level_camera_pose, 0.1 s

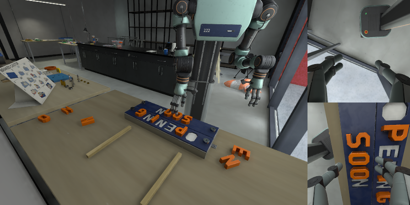R 146 373 655, -1 100 0, -59 0 -81, 77, tips 0 -47 145, 12 47 146, -12 47 147. L 603 373 766, 0 100 0, 24 0 97, 77, tips 0 48 145, 12 -46 147, -12 -46 146. Base. Camera 479, 1 46 89, 100 -3 0
R536593414499600500441500419077t500500500i500500500m500500500 L651593442500600500524500597077t500500500i500500500m500500500 B500500500

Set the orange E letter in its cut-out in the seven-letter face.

R537593414499600500441500419077m500501500 L651593442500600500524500597078t500501500i500499500 B502494496
